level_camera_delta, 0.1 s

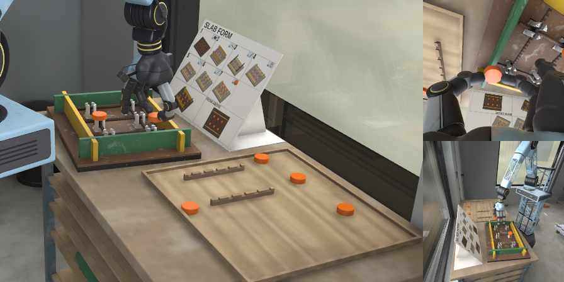R -105 638 1672, 10 99 10, -67 -1 75, 31, tips 0 -29 158, 30 94 176, 0 25 160, -30 96 176. Camera 1556, 2 39 92, 100 -6 0

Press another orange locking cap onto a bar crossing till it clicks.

R483499550500483499485t500522487i500500500m500466478r500500500
